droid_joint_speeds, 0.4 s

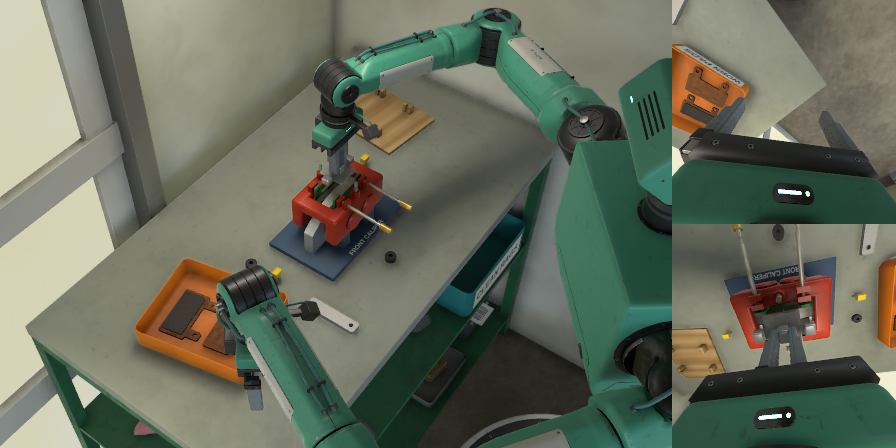R joints 61 75 -58 109 84 -96 70, 508 -451 188, 0 1 -100, 61 80 0, 14. L joints 82 18 -77 81 80 -99 61, 653 46 202, 0 0 -100, 0 100 0, 110. Torso joints 673. Base. Camera 545 810 1415, -2 -67 -74, -100 3 0

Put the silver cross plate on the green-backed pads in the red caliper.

[-0.12, -0.02, -0.06, 0.00, -0.10, 0.14, 0.01, 1.00, 0.00, 0.00, 0.00, 0.00, 0.00, 0.00, 0.00, 0.00, 0.000, 0.000, 0.000, 0.000]
